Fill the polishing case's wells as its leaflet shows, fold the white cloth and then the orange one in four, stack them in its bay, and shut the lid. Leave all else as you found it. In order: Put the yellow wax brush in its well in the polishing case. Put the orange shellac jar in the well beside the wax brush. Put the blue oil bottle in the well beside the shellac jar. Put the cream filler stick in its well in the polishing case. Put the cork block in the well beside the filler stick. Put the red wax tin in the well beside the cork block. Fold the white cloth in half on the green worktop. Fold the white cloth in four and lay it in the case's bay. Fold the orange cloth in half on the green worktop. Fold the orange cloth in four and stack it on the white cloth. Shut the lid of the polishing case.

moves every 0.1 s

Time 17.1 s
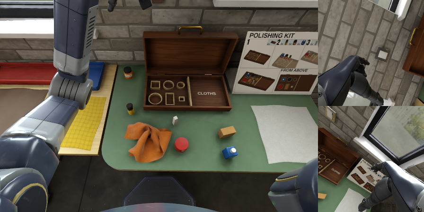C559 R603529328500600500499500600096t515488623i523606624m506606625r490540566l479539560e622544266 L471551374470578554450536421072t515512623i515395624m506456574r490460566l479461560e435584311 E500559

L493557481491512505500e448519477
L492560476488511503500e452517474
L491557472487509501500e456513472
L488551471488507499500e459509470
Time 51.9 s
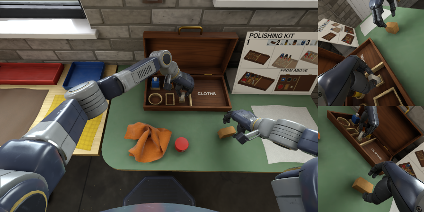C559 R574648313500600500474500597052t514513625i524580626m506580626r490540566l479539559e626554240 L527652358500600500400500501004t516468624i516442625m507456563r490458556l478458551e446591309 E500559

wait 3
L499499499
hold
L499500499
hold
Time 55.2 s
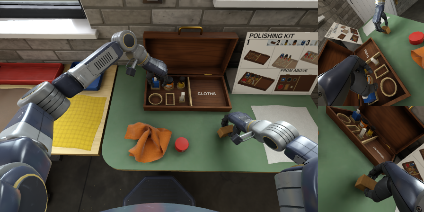C559 R573653314500600500475500597027t515525624i524567626m506567625r490540562l479540555e620578226 L494632358500600500400500501018t515477624i515430626m507457573r490460564l479461559e418588304 E500559

R472481519500489500500t502515496r500500497l500500498 L448498500e474502485
R469483522501485500500 L450498501m499499501e477501486
R470487521501484500500i499492498r500501497l500500498 L454499500e480500487
R472489519500483500500 L463498499
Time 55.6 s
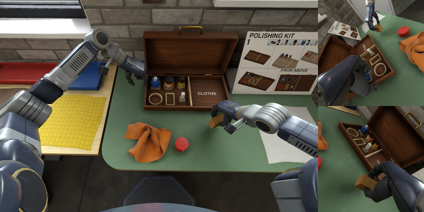C559 R560646323500600500456500590027t515525624i524566625m506567625r490540559l479540553e624573245 L472631358500600500400500501018t515477624i515430626m506456574r490460566l479461560e407589297 E500559

R475490517500483500500 L473498499
R477491516500483500500r499501499l500501499 L485499499
R478492515501482500500
R478492515501482500500
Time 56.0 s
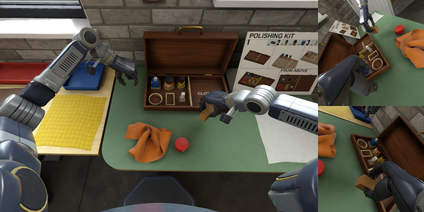C559 R550643331500600500434500575027t515525624i524567625m506567625r490542557l479541552e623563264 L465631358500600500400500501018t515477624i515430626m506456574r490460566l479461560e404589294 E500559

R478492515500483500500m500493497r500501499l500501499
R479492515500483500500
R479491514500483501500
R478491514500483501500
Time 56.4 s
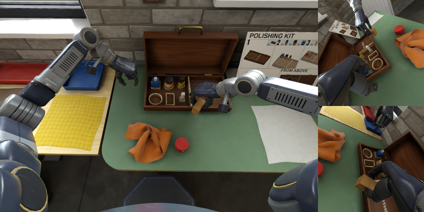C559 R541639338500600500417500555027t515525624i524567625m506567625r490542556l478542551e618562277 L465631358500600500400500501018t515477624i515430626m506456574r490460566l479461560e404589294 E500559

R477492515501482500500e484508527
R477492515501482500500
R476490516500483500500
R475490517500483500500
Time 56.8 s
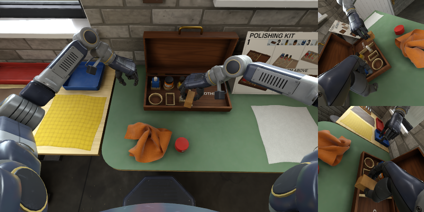C559 R530635345500600500405500531027t515525624i524567625m506567625r490542556l478542551e611565288 L465631358500600500400500501018t515477624i515430626m506456574r490460566l479461560e404589294 E500559

R474491518500482500500
R470494521500483500500
R466500523501484500500
R471515519501489500500
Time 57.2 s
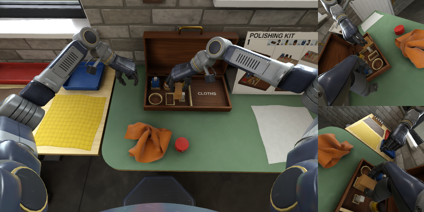C559 R517633354500600500400500505027t515525624i524567625m506567625r490542556l478542551e596569301 L465631358500600500400500501018t515477624i515430626m506456574r490460566l479461560e404589294 E500559

R481529513
R491530506
R498523501501500500500
R501513499
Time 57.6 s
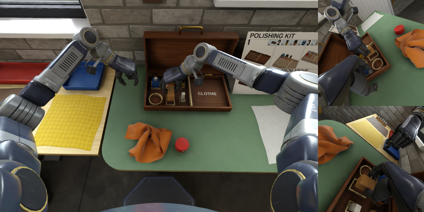C559 R512645358500600500400500502027t515525624i524567625m506567625r490542556l478542551e588577304 L465631358500600500400500501018t515477624i515430626m506456574r490460566l479461560e404589294 E500559

hold
hold
R500499499
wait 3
R501499498 L502499499
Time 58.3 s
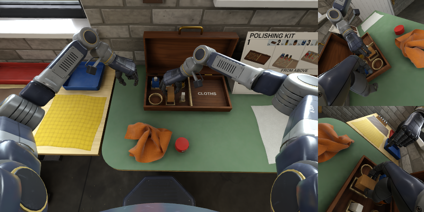C559 R512647358500600500400500501027t515525624i524567625m506567625r490542556l478542551e588578304 L465631358500600500400500501018t515477624i515430626m506456574r490460566l479461560e404589294 E500559

hold
R501499499
hold
hold
